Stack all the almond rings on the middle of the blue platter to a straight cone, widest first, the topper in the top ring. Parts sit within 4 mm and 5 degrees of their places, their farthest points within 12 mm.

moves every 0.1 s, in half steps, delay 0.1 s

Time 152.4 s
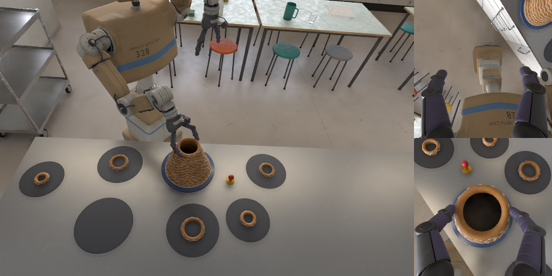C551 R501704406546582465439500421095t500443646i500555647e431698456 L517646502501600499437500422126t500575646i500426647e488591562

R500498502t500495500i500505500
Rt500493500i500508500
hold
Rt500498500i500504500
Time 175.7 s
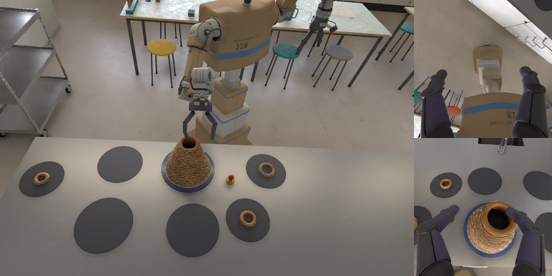C551 R518687407504566425400500495085t500449646i500551647e500699487 L635646514500600499418500443126t500575646i500426647e624591580

R610512508500482498500
R610520508500482500500
R608524506500482500500
R608532508500480498500
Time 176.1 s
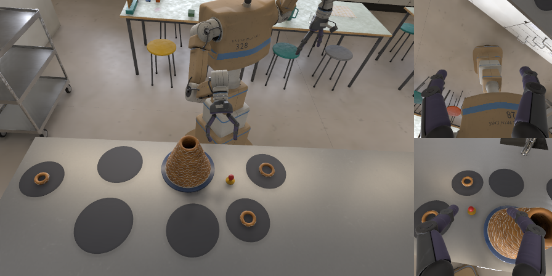C551 R541691407513567427402500483087t500448646i500551647e510700487 L635646514500600499418500443126t500575646i500426647e624591580

R606536508500480498500
R602540508500482500500
R602544506498482500500
R598550505498482500500
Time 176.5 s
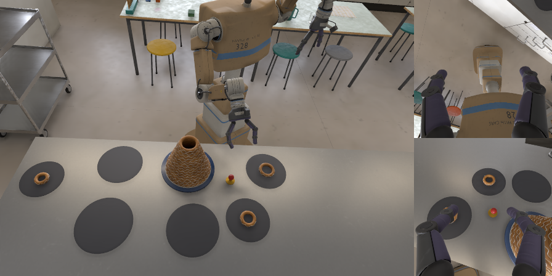C551 R563700408523567429405500469087t500448646i500551647e525703492 L635646514500600499418500443126t500575646i500426647e624591580

R594554507500482500500
R590562505500482500500
R582568505498482500500
R574580505498482500500
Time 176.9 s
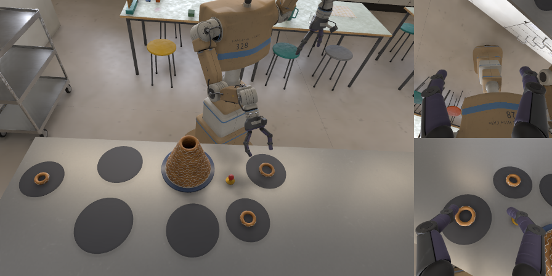C551 R584713408532567433410500457087t500448646i500551647e539704501 L635646514500600499418500443126t500575646i500426647e624591580

R560584505500484500500
R540580505500486498500
R520566504500488498500
R504536504
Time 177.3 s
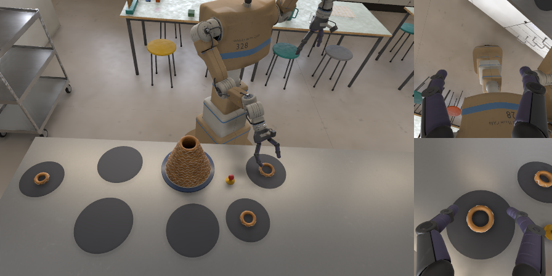C551 R595729409539567437415500447087t500448646i500551647e544705506 L635646514500600499418500443126t500575646i500426647e624591580

R498512504
hold
hold
hold
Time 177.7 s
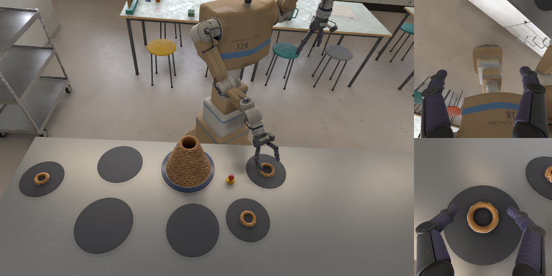C551 R596733409541567438416501446087t500448646i500551647e544705507 L635646514500600499418500443126t500575646i500426647e624591580

R500496502
R500504502
R498520500
R498532502498498500500
R500534504
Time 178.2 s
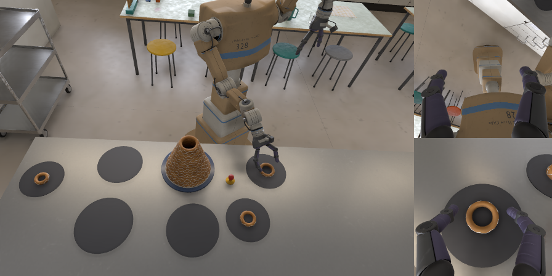C551 R595737409541567438416500445087t500448646i500551647e544706507 L635646514500600499418500443126t500575646i500426647e624591580

R500530504
R500528504
R498520504t500513500i500488500
R498508502
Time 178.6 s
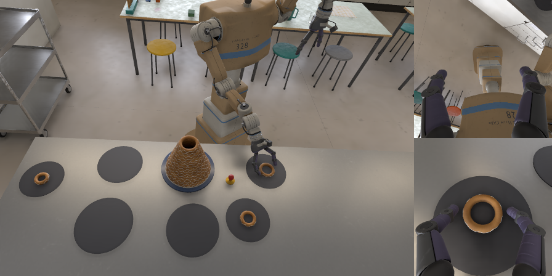C551 R595744409541567438416500445083t500450646i500550647e544706508 L635646514500600499418500443126t500575646i500426647e624591580

R500500502i500488500
Rt500494500i500499500
Rt500499500i500492500
Rt500505499i500484498
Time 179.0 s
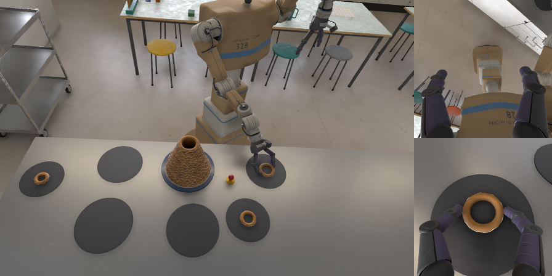C551 R595744409541567438416500445073t500454646i500543647e543706508 L635646514500600499418500443126t500575646i500426647e624591580

Rt500512499i500480497
hold
Rt500516498i500479496
R500486504t500517498
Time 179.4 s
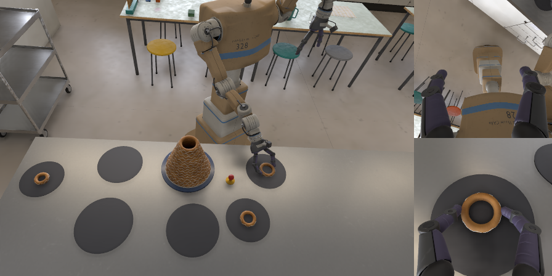C551 R595744409541567438416500445067t500455646i500539646e543706508 L635646514500600499418500443126t500575646i500426647e624591580

R500468504
R498446502500504500500i500479496
R492428502500508502500
R478418502500512502500
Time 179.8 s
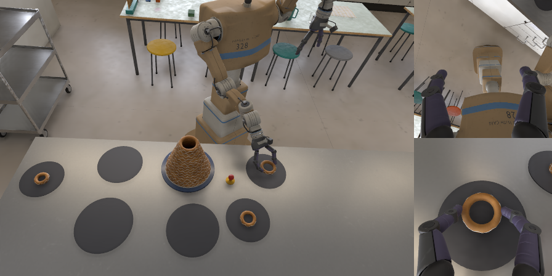C551 R595735409539567437415500447066t500456646i500539646e544706507 L635646514500600499418500443126t500575646i500426647e624591580

R462410501500516500500e482494478
R446412501500516500500
R432416501500518500500
R422426501500518500500
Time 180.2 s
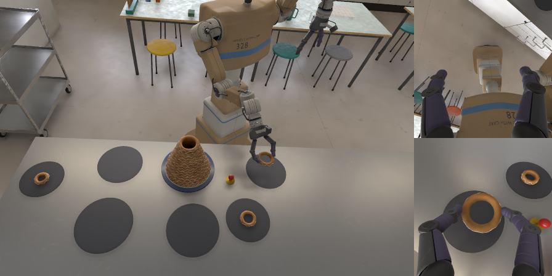C551 R584717408532567433409500458066t500456646i500539646e539705502 L635646514500600499418500443126t500575646i500426647e624591580

R416432501500516500500
R410438501500516502500
R408444501500518502500
R406450501500518500500
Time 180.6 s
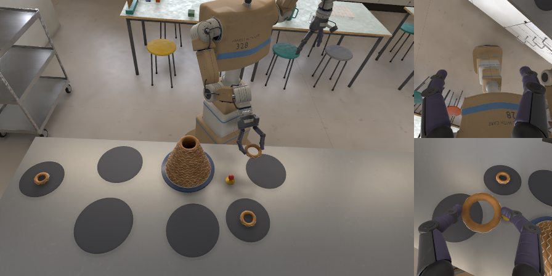C551 R565705408523567429405500469066t500456646i500539646e525704494 L635646514500600499418500443126t500575646i500426647e624591580

R404452501500518500500
R402456498500518500500
R398458498500518502500
R398462500502516502500
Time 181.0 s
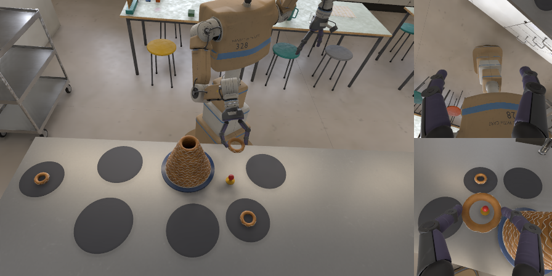C551 R545696407514566427402500481066t500456646i500539646e510701488 L635646514500600499418500443126t500575646i500426647e624591580

R400464500502516500500
R398468500500518500500
R400472502500518502500
R398476502500518502500
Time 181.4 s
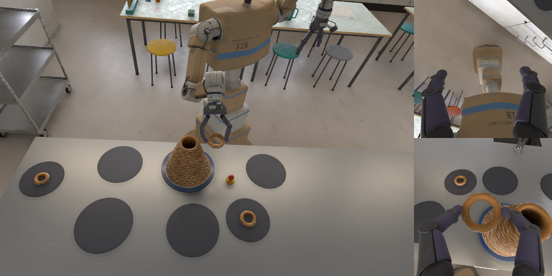C551 R523690407505567426400500493066t500456646i500539646e498699487 L635646514500600499418500443126t500575646i500426647e624591580

R400480500500516500500
R408490501500516500500
R428502501500514500500
R456506503500510502500
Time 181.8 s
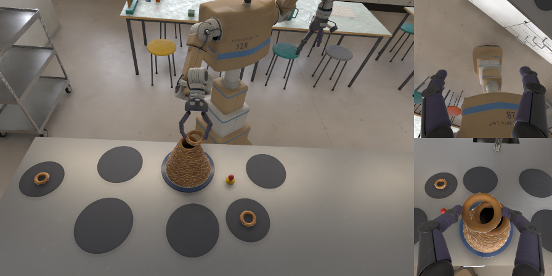C551 R503689406498567426400500504066t500456646i500539646e492698488 L634646514500600499418500443126t500575646i500426647e624591580

R482502504
hold
R500496502
hold
hold
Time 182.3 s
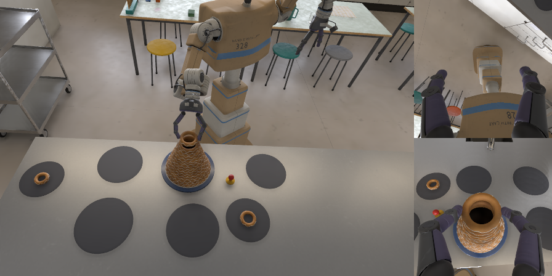C551 R501689406496567426400500506066t500456646i500539646e491699489 L635646514500600499418500443126t500575646i500426647e624591580

R502512504
R502528506498500498500
R502528506
R502518504t500511499i500484498
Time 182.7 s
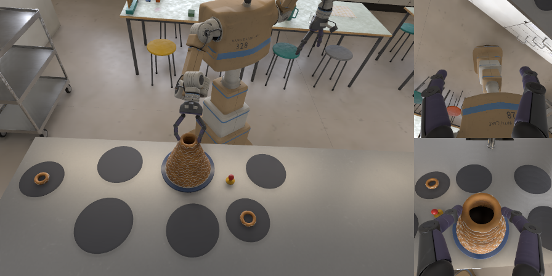C551 R501694407496566425400501505066t500456646i500539646e493702491 L635646514500600499418500443126t500575646i500426647e624591580

Rt500504500i500494500
R500500504t500499500i500501500
Rt500497500i500503500
Rt500495500i500505500
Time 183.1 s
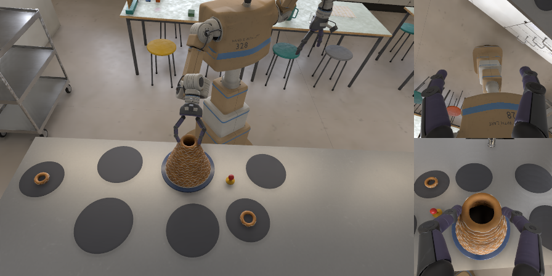C551 R501695407496566425400500506071t500454646i500541646e494703492 L635646514500600499418500443126t500575646i500426647e624591580

Rt500492500i500511500
Rt500493500
Rt500498500i500506500
hold
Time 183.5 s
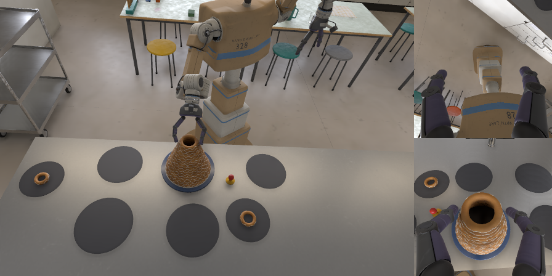C551 R501696406496566425400500506087t500447646i500551647e494703492 L635646514500600499418500443126t500575646i500426647e624591580

Rt500502500
hold
Rt500501500
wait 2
R502474504t500501500i500497500
R506454500498502500500t500506500i500490500
R528444488496506500500t500502500i500497500
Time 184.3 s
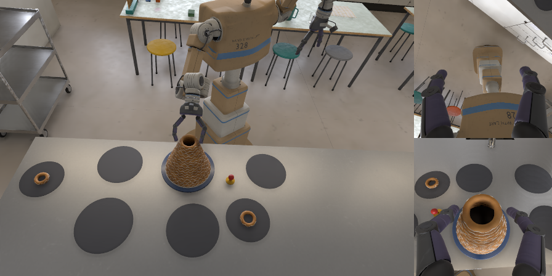C551 R501691406496566425400500506082t500450646i500548647e492700490 L635646514500600499418500443126t500575646i500426647e624591580

R556450477496508500500t500507500i500490500
R579472467496506502500t500499500i500502500
R591496463494500502500t500499500
R595516461492494500500t500498500
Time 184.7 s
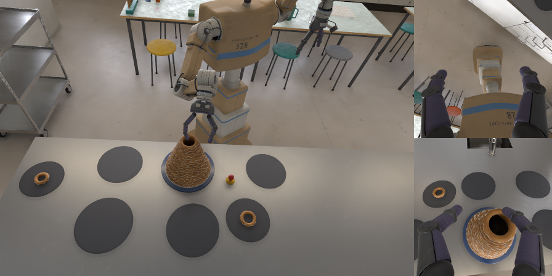C551 R516686399491564424401499510075t500453646i500545647e495692482 L635646514500600499418500443126t500575646i500426647e624591580

R593526465492488498500
R589536467494484498500
R586544469494482500500
R580550471492480500500
